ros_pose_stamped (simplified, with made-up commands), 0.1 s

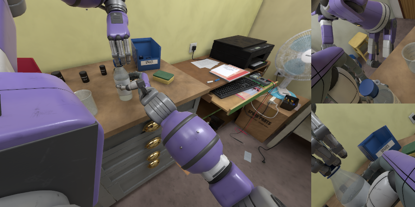R 384 446 84, -33 92 -21, 93 36 11, 47, tips 15 11 125, 21 74 125, 4 73 125, -13 71 121. L 381 448 165, 0 0 -100, 53 85 0, 21, tips 15 -27 124, 21 -68 125, 4 -58 125, -12 -60 122. Camera 170 60 330, 54 54 -65, 71 -71 0
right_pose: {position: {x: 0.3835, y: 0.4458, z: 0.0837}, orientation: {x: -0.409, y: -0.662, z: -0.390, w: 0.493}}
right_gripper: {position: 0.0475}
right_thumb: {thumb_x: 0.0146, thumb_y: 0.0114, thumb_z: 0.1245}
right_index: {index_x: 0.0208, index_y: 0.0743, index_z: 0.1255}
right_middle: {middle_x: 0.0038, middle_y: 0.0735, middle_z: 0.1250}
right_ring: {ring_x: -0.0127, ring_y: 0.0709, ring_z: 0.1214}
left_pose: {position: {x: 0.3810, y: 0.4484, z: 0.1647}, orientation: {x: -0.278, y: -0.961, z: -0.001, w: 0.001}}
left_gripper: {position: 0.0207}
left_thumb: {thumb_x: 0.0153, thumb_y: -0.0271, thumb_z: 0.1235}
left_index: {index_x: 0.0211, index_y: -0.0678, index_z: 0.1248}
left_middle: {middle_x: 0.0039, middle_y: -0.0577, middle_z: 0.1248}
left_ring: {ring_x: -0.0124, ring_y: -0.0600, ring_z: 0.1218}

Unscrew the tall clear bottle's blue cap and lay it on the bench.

right_pose: {position: {x: 0.3838, y: 0.4459, z: 0.0834}, orientation: {x: -0.410, y: -0.661, z: -0.389, w: 0.493}}
right_gripper: {position: 0.0329}
right_thumb: {thumb_x: 0.0162, thumb_y: 0.0366, thumb_z: 0.1204}
right_index: {index_x: 0.0201, index_y: 0.0598, index_z: 0.1225}
right_middle: {middle_x: 0.0041, middle_y: 0.0649, middle_z: 0.1225}
right_ring: {ring_x: -0.0125, ring_y: 0.0676, ring_z: 0.1207}
left_pose: {position: {x: 0.3807, y: 0.4483, z: 0.1649}, orientation: {x: -0.277, y: -0.961, z: -0.001, w: 0.001}}
left_gripper: {position: 0.0037}
left_thumb: {thumb_x: 0.0163, thumb_y: -0.0397, thumb_z: 0.1211}
left_index: {index_x: 0.0206, index_y: -0.0592, index_z: 0.1234}
left_middle: {middle_x: 0.0040, middle_y: -0.0509, middle_z: 0.1230}
left_ring: {ring_x: -0.0124, ring_y: -0.0576, ring_z: 0.1218}
